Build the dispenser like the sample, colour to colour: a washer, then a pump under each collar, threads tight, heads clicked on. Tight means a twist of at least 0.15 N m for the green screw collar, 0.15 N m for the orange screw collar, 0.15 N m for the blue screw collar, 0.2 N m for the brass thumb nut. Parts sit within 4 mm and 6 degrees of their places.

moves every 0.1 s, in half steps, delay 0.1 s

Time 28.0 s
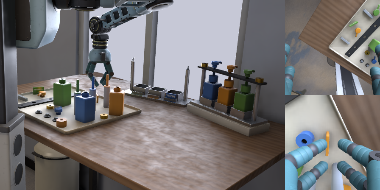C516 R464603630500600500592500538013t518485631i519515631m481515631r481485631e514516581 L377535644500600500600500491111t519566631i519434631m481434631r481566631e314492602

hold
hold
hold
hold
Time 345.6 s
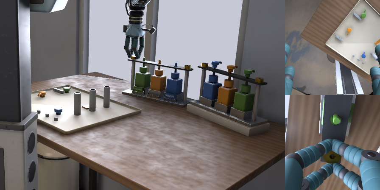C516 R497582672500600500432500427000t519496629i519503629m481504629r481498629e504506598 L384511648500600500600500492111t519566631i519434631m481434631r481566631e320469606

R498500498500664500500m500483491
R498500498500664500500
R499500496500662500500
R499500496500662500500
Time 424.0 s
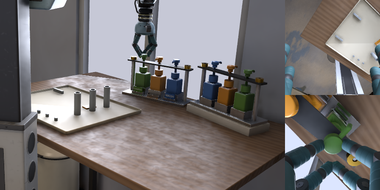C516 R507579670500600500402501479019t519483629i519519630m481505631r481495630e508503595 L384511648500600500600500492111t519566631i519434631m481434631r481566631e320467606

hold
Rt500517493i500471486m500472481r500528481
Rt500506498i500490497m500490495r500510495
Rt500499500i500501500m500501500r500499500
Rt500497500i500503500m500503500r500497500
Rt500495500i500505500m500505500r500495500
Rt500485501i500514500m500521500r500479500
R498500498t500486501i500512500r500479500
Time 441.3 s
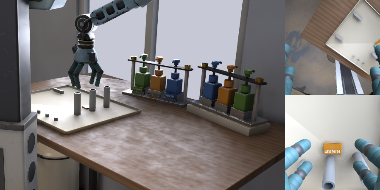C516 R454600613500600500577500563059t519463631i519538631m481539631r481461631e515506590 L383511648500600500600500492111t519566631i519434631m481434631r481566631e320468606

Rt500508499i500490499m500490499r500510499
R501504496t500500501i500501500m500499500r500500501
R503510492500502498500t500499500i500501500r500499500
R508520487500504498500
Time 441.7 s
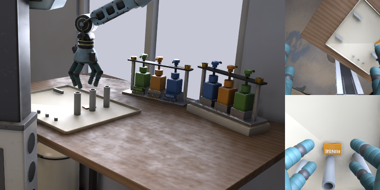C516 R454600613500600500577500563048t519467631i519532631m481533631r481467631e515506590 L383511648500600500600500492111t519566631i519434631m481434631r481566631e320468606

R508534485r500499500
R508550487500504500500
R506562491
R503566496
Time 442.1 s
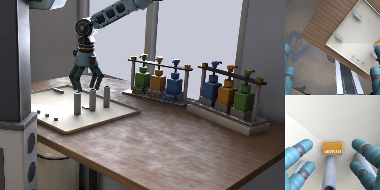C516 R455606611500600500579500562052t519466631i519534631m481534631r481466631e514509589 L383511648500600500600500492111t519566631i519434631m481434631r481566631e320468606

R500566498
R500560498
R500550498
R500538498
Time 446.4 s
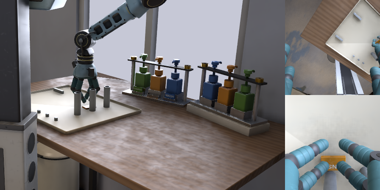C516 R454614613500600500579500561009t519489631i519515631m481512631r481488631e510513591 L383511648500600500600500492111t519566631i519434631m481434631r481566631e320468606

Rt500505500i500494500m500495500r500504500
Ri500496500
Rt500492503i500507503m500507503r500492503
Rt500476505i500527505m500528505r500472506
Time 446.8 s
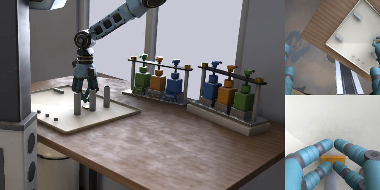C516 R454614613500600500579500561000t519494631i519509632m481507631r481492631e510513591 L383511648500600500600500492111t519566631i519434631m481434631r481566631e320468606

Rt500458504i500540504m500541504r500456504
Rt500457499i500542499m500543499r500457499
Ri500535495m500537495r500465495
Rt500479495i500523495r500479495
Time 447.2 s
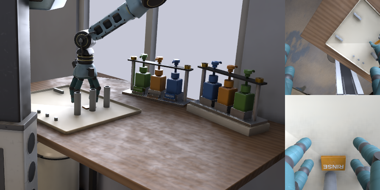C516 R454614613500600500579500561083t519449635i519549636m481548636r481450636e510513591 L383511648500600500600500492111t519566631i519434631m481434631r481566631e320468606

Ri500512496
Rr500495498
Rt500505499i500495499m500495499r500505499
Rt500511499i500489499m500489499r500511499
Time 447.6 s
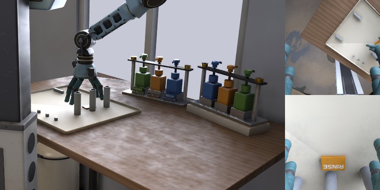C516 R454614613500600500579500561111t519435632i519565631m481565632r481435632e510513591 L383511648500600500600500492111t519566631i519434631m481434631r481566631e320468606

Rt500510499i500489499
Rt500511499i500489499m500489499r500510499
Rt500512499i500488500m500488500r500511500
Rt500513493i500487493m500488495r500512496
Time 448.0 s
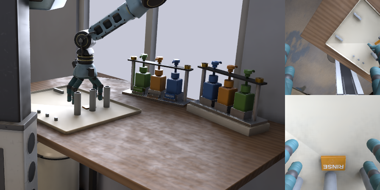C516 R454614613500600500579500561086t519449631i519552631m481552631r481448631e510513591 L383511648500600500600500492111t519566631i519434631m481434631r481566631e320468606

Rt500514487i500486488m500487489r500512490
Rt500516483i500483482m500483482r500516484
Rt500513486i500486485m500485484r500515484
Rt500505494i500490490m500489489r500512488
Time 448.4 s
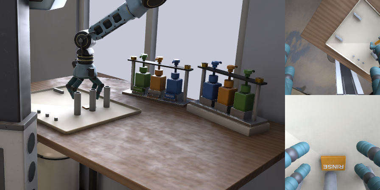C516 R454614613500600500579500561048t519469616i519533618m481534619r481465620e510513591 L383511648500600500600500492111t519566631i519434631m481434631r481566631e320468606

Rt500503497i500496496m500496496r500505495
Ri500498498m500498498r500503497
Rr500501499
Rt500503499i500495498m500495498r500504498
R500502498t500501499i500498499m500499499r500501499
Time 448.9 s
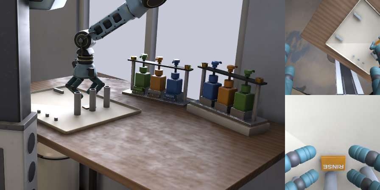C516 R454614613500600500579500561035t519474611i519526611m481526611r481474611e510513591 L383511648500600500600500492111t519566631i519434631m481434631r481566631e320468606

R505506493t500503498i500495498m500496498r500504498
R508512487t500499500i500502500m500502500r500499499
R510520485m500502500
R510526487i500503501r500498500
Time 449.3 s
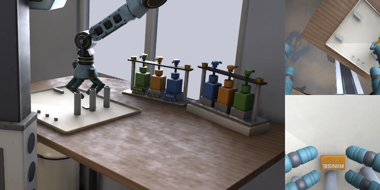C516 R454616612500600500579500562033t519475610i519524610m481525610r481475610e510514590 L383511648500600500600500492111t519566631i519434631m481434631r481566631e320468606

R507532491
R505534495
R501526496
hold
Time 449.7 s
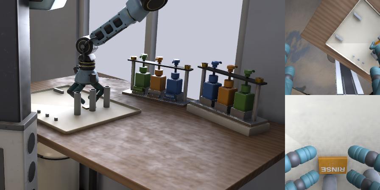C516 R456621611500600499579500561035t519474610i519526610m481526610r481474610e509516590 L383511648500600500600500492111t519566631i519434631m481434631r481566631e320468606

hold
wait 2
R500506500
R500510500
R498514502
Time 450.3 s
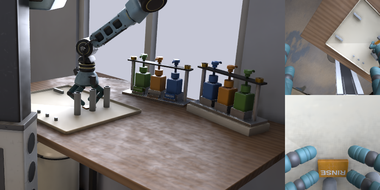C516 R455621611500600500579500561035t519474610i519526610m481526610r481474610e509517590 L383511648500600500600500492111t519566631i519434631m481434631r481566631e320468606

R498514500
R498510500
R500506500502502500500
hold
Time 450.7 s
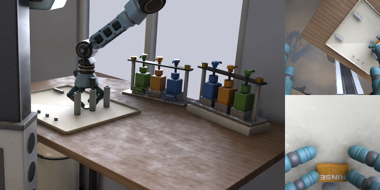C516 R455623611500600500579500561035t519474610i519526610m481526610r481474610e508518590 L383511648500600500600500492111t519566631i519434631m481434631r481566631e320468606

hold
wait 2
Rt500503499i500497499
hold
Rt500503499i500497499
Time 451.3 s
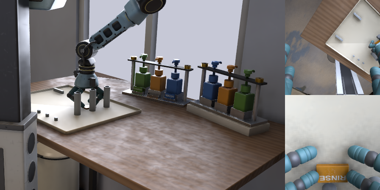C516 R455623611500600500579500561031t519476610i519524610m481526610r481474610e508518590 L383511648500600500600500492111t519566631i519434631m481434631r481566631e320468606

Rt500506499i500494499
hold
Rt500505500i500495500
Rt500505500i500495500
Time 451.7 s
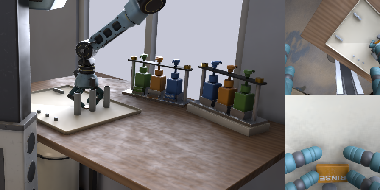C516 R455623611500600500579500561020t519482609i519519609m481526610r481474610e508518590 L383511648500600500600500492111t519566631i519434631m481434631r481566631e320468606

Rt500505500i500495500
Rt500505500i500495500
Rt500505500i500495500
Rt500505500i500495500
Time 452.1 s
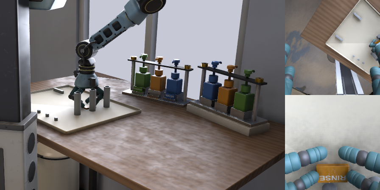C516 R455623611500600500579500561009t519488609i519513609m481526610r481474610e508518590 L383511648500600500600500492111t519566631i519434631m481434631r481566631e320468606

Rt500505500i500495500
Rt500505500i500495500
Rt500505500i500495500
Rt500500499i500499500m500499500r500501500
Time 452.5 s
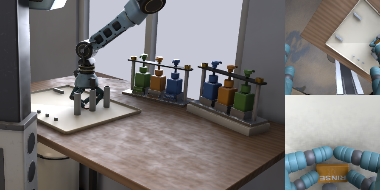C516 R455623611500600500579500561000t519494609i519508610m481526610r481474610e508518590 L383511648500600500600500492111t519566631i519434631m481434631r481566631e320468606

Rt500500499i500498498m500496499r500504499
Ri500499498m500497499r500503499
Rt500502499i500497498m500496498r500504498
Ri500498499m500498499r500502499
Rm500498499r500502499
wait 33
R500502498i500499499
hold
R500500498
hold
hold
hold
R498498498
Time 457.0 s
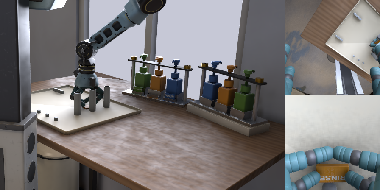C516 R455623611500600500579500561000t519494608i519507609m481524609r481476609e508518590 L383511648500600500600500492111t519566631i519434631m481434631r481566631e320468606

hold
R500496498
R500496498
R500492498
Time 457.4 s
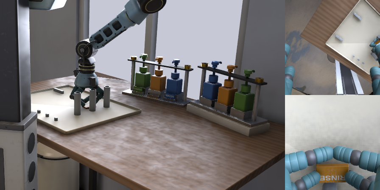C516 R455622611500600500579500561000t519494608i519507609m481524609r481476609e509517590 L383511648500600500600500492111t519566631i519434631m481434631r481566631e320468606

R500490498
R500488498i500498499
R500492498
hold
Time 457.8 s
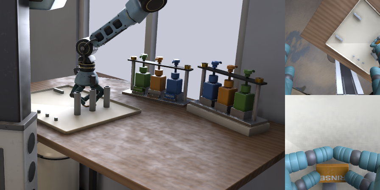C516 R455620611500600500579500561000t519494608i519507609m481524609r481476609e509516590 L383511648500600500600500492111t519566631i519434631m481434631r481566631e320468606

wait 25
Ri500499499
hold
hold
hold
hold
R488496510
R478490523i500498499
R463488541500498500500
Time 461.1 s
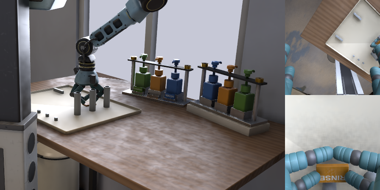C516 R455620612500600500579500561000t519494608i519507609m481524609r481476609e508516591 L383511648500600500600500492111t519566631i519434631m481434631r481566631e320468606

R453488553500496500500
R443492564500492500500
R438494571500490500500
R434496575500490500500
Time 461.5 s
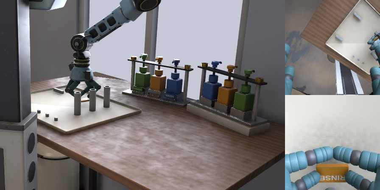C516 R447618621500600500578500563000t519494608i519507609m481524609r481476609e500517595 L383511648500600500600500492111t519566631i519434631m481434631r481566631e320468606

R433498577502490500500
R433498577502490500500
R433498577502490500500
R433498577502490500500
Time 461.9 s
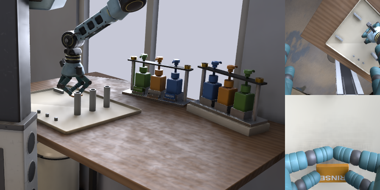C516 R437618633501600499574500567000t519494608i519507609m481524609r481476609e487519600 L383511648500600500600500492111t519566631i519434631m481434631r481566631e320468606

R433498577502490500500
R433498577502490500500
R433498577502490500500
R438498569502490500500
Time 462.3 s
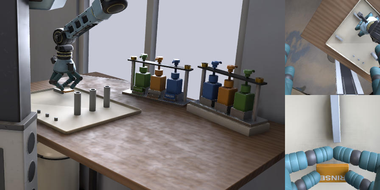C516 R426617646501600499570500571000t519494608i519507609m481524609r481476609e470522600 L383511648500600500600500492111t519566631i519434631m481434631r481566631e320468606

R451498557502492500500
R468500533
hold
R498500502
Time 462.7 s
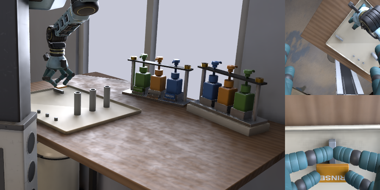C516 R418617655500600499567501574000t519494608i519507609m481524609r481476609e448524595 L383511648500600500600500492111t519566631i519434631m481434631r481566631e320468606

hold
hold
hold
hold
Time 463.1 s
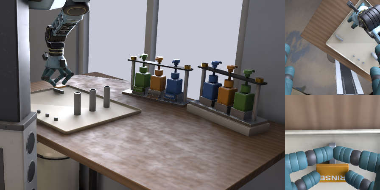C516 R418617655500600500567500574000t519494608i519507609m481524609r481476609e446524594 L383511648500600500600500492111t519566631i519434631m481434631r481566631e320468606

hold
hold
hold
hold
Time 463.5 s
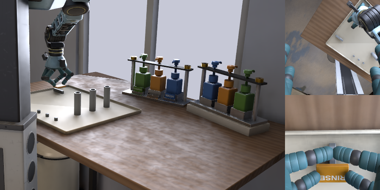C516 R418617655500600500567500574000t519494608i519507609m481524609r481476609e446524594 L383511648500600500600500492111t519566631i519434631m481434631r481566631e320468606

hold
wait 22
Re521498509 L503502496
Re536500516 L503508496
R503498496e553504526 L503516496e504514503
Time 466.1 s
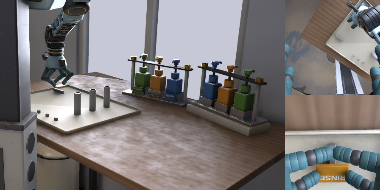C516 R418617655500600500567499574000t519494608i519507609m481524609r481476609e448524595 L383511648500600500600500492111t519566631i519434631m481434631r481566631e320468606

Re556506527 L502526498e504524503
Re558510527 L502534498e504532503
Re554514527 L502540498e504540503
Re549516524 L501546496e504546501
